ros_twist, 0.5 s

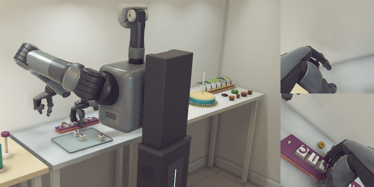R 555 -139 25, 0 -1 -100, 99 -14 0, 47, tips 17 15 124, 26 78 125, 6 78 125, -14 43 56. L 630 23 105, 1 0 -100, -95 -31 -1, 20, tips 17 -21 124, 26 -72 125, 6 -43 75, -13 -40 67. Base. Camera -837 1081 763, 60 -75 -29, -77 -63 4

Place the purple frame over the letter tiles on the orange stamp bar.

right_twist: {linear: {x: 0.001, y: 0.000, z: -0.007}, angular: {x: 0.00, y: 0.00, z: 0.00}}
right_gripper: {position: 0.032}
right_thumb: {thumb_x: 0.000, thumb_y: 0.000, thumb_z: 0.000}
right_index: {index_x: 0.000, index_y: 0.000, index_z: 0.000}
right_middle: {middle_x: 0.000, middle_y: 0.000, middle_z: 0.000}
right_ring: {ring_x: 0.000, ring_y: 0.000, ring_z: 0.000}
left_twist: {linear: {x: 0.000, y: 0.000, z: 0.000}, angular: {x: 0.00, y: 0.00, z: 0.00}}
left_gripper: {position: 0.024}
left_thumb: {thumb_x: 0.000, thumb_y: 0.008, thumb_z: 0.002}
left_index: {index_x: 0.001, index_y: -0.013, index_z: 0.003}
left_middle: {middle_x: 0.000, middle_y: -0.001, middle_z: 0.014}
left_ring: {ring_x: 0.000, ring_y: 0.000, ring_z: 0.000}
cmd_vel: {linear: {x: 0.000, y: 0.000}, angular: {z: 0.000}}
